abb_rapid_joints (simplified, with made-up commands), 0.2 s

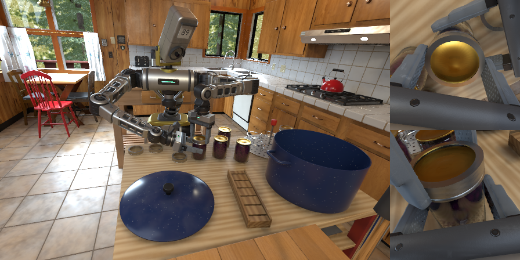R joints 76 19 -105 88 7 13 -114, 437 150 58, 7 96 -26, 100 -7 0, 67. L joints 97 40 -95 103 -85 88 22, 437 148 102, 0 0 -100, -66 -75 0, 69. Torso joints 397. Base. Camera 1197 34 482, -91 11 -41, 9 99 5
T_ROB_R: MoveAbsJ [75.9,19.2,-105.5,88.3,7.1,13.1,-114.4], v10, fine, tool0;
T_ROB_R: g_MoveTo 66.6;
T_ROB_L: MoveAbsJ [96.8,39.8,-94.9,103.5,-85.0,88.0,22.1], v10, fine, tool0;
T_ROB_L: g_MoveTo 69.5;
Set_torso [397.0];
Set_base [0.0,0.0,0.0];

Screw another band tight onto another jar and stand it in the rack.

T_ROB_R: MoveAbsJ [78.7,17.1,-109.1,83.5,9.6,21.6,-115.5], v100, fine, tool0;
T_ROB_R: g_MoveTo 53.7;
T_ROB_L: MoveAbsJ [95.7,39.9,-94.1,103.3,-85.6,88.5,-5.8], v30, fine, tool0;
T_ROB_L: g_MoveTo 57.6;
Set_torso [398.3];
